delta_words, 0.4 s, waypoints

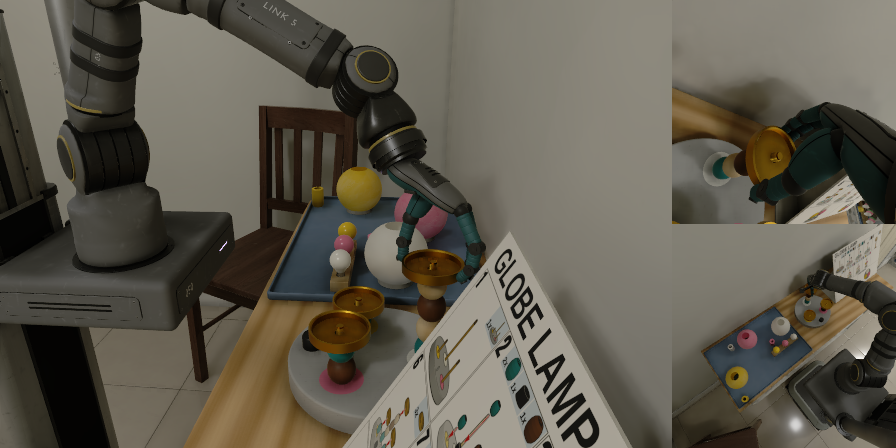R 104 250 497, -9 99 -12, 78 -1 -63, 66, tips 13 -1 105, 18 78 105, 3 78 105. Base. Camera 410, -1 38 93, 100 3 0

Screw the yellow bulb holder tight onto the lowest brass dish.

R right 2 up 22 away 3 ccw 1 open 12t500495500i500507500m500507500 B500500500
